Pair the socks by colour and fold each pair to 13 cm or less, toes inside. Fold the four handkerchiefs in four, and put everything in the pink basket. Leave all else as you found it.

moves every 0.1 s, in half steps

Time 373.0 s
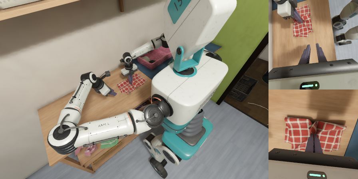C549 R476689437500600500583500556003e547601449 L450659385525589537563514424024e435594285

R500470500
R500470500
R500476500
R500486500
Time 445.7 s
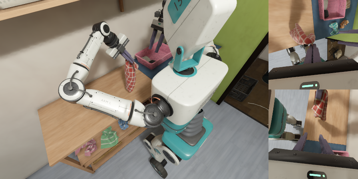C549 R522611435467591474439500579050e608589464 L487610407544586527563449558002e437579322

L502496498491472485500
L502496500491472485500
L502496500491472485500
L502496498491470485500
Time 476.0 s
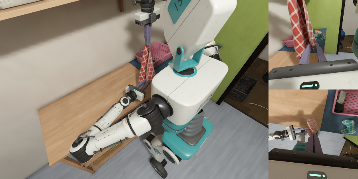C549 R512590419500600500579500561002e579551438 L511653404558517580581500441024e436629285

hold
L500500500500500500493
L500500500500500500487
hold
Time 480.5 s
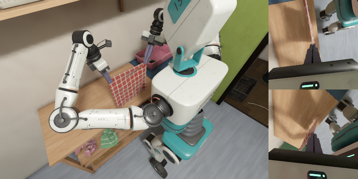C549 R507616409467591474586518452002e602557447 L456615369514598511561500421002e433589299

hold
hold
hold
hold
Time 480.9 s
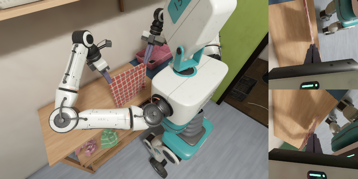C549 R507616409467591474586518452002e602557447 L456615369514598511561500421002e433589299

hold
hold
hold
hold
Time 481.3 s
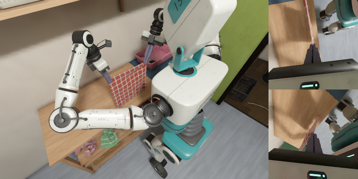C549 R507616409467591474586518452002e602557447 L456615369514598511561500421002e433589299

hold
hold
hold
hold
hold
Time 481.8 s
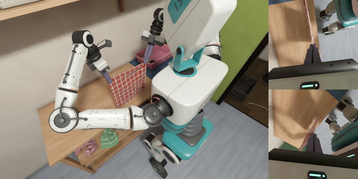C549 R507616409467591474586518452002e602557447 L456615369514598511561500421002e433589299

R493514512502498500500 L491516510e500500498
R487528521 L483532519e500500496
R480536529502496498500 L479536527e498504502
R476536533504496498500 L474534531
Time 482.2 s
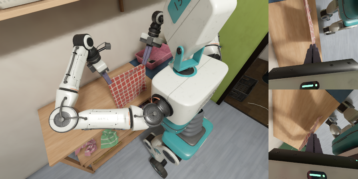C549 R505621412467591474587518454002e599559449 L453620372514598510561500421002e433589300

R472532539504500500500 L470534536502500502500
R467532546504502502500 L466532544504498504500
R463534552504502502500 L461532550504498504500
R459536554506502502500 L457534552504500504500
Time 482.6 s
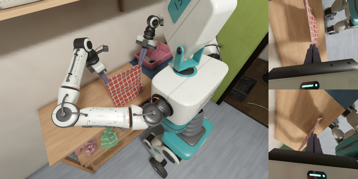C549 R498628422467591476587520455002e594562452 L446627382513598512562502421002e432591305

R459538554508504504500 L457538552508500506500
R461542554508504504500 L457542552510498507500e497510518
R461544554508506506500 L459544552510498507500
R459548554510506507500 L457548552510498509500
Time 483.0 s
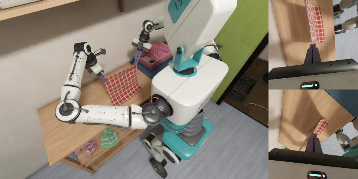C549 R489637433463591481585525453002e588566454 L437636393509598517562508422002e431594310

R461548554510506507500 L457548552510498509500
R461548554510506507500 L459548552510498509500
R461548554510506507500 L459548552510498509500
R461550552510506507500 L459548550510498509500
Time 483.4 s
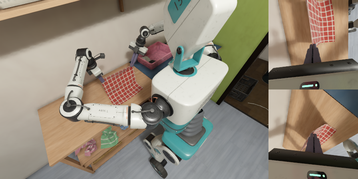C549 R480648444458590488582532452002e582571456 L429647404504597524562516424002e430599315

R463550550510506507500 L459548548510496509500
R463550550512506507500 L461548548512496509500
R463548552512506509500 L461550548512498509500
R465544546510506509500 L464546544510498509500
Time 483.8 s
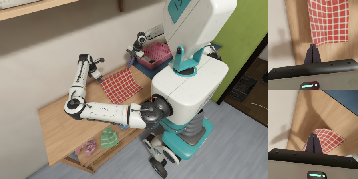C549 R472658455453588496578539452002e575576457 L421658415498595531563525426002e430604320

R480528531 L476528529506498506500
R493510512
L498500500502500502500
hold
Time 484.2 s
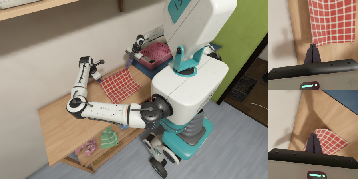C549 R469662458451587499577542451002e573579457 L418661418495594533563529428002e430606322

hold
hold
hold
R515496489510498499500 L515498483504498504500
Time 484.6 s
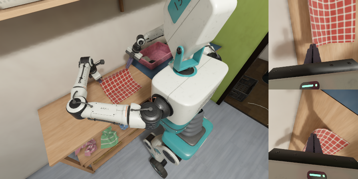C549 R469662458451587499577542452002e573579457 L418661418495594534563529428002e430606322

R527494473518496499500e517468489 L530496466506498508500
R534492462520494499500e519474491 L537496452508498508500
R536498460518494499500e515476491 L539500450508498508500
R541508454514498499500e516482495 L541510446506498506500
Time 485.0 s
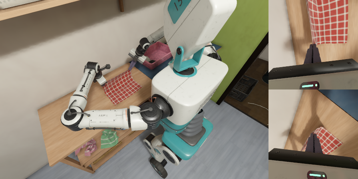C549 R477661449451587510579549462002e577572455 L426661408488591539561538431002e429606309

R545520446510502503500e518500505 L545520440506498506500
R547532442506504504500e517526519 L547530438506500506500
R547540442506504504500e510550529 L545538442506500504500
R541546450506504502500e504576536 L537546448506498504500
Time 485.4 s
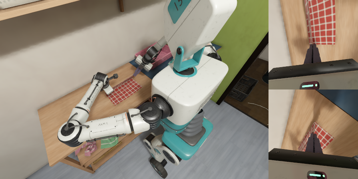C549 R487668437448584516576553463002e580577459 L436668396484589544560544433002e431609294

R534548456506502502500e506620544 L533550454506498504500
R530552464504502502500e510650541 L530552462504498502500
R525552473504504504500e507652522 L526552467504500502500
R519548481504504504500e506620508 L519548475504500504500e509510480
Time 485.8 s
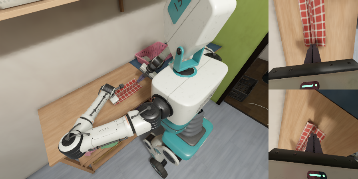C549 R493679429447582519574556463002e582606466 L442679388482586547560548435002e434613285

R515542485504502502500e506586500 L513542481
R511536491e500560494 L507534486
R506532494502502500500e500542496 L505532490502500500500
R504520496e500524498 L502520494
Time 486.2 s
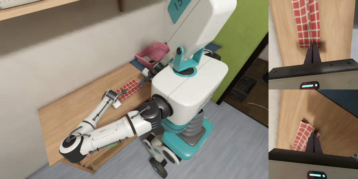C549 R494686427446581521573558463002e583620466 L444687385481586548559549436002e434614283

L500506498500498502500
hold
R500502502
hold
R500500502
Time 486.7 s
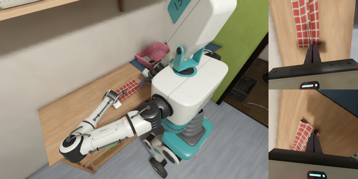C549 R494687427446581521573558463002e583622466 L444687385480586548559549436002e434615283

R496488508500498498500e504500500 L494490506
R489474515500496498500e508500500 L487474513498500498500
R485470523498496496500e508492502 L483466519496502498500
R483468527498496496500e502478502 L481466523496502498500
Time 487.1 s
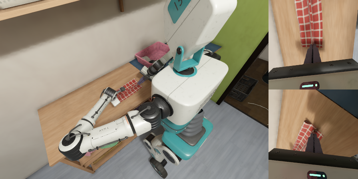C549 R492682429446582519574557464002e585621466 L442682388482586547559548435002e434613285

R478466529498496496500 L477466525496500498500
R478466531498496496500 L475466527496500498500
R476464535498496496500 L474464531494500498500
R472460537496498496500 L470460536494500496500
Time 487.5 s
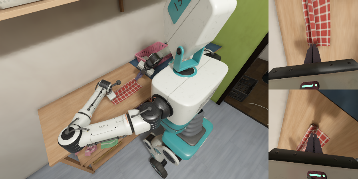C549 R488675436448584516577554466002e585616467 L437675394484588544560544433002e432611291

R468458540494498496500 L468460538494500496500
R466458544494498494500 L464460542494500496500
R465466546496498494500 L464466544494500498500
R465474548496498496500 L464476544494502498500
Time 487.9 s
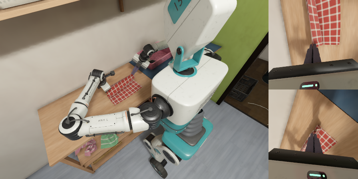C549 R480667445451587512580549465002e582612467 L430667403488591540561538431002e430608302

R463486548496498498500e480486497 L461486546496502498500
R461494550496498498500 L459494548496500498500
R463496546498498498500 L464500542
R472498537498498498500 L470500534498500500500
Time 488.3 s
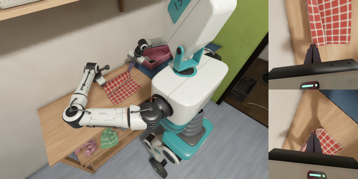C549 R473665455453588508581546465002e578611466 L422665413490592537562535429002e429607313

R491498514 L489500511
R509498488502502502500 L509500486502498502500
R524498471504502502500 L522502467504498504500
R532500462504502502500 L528504457
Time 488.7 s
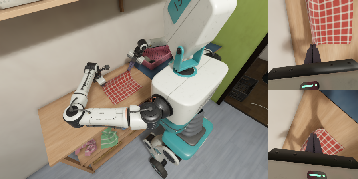C549 R474666453452587509581547465002e579611466 L424665412489592538562536430002e429607311

R532506462504502502500 L528508457504500502500
R528512465504502502500 L526514461504498504500
R526520469504502502500 L524522465504498504500
R526528469504502502500 L524528467504498504500
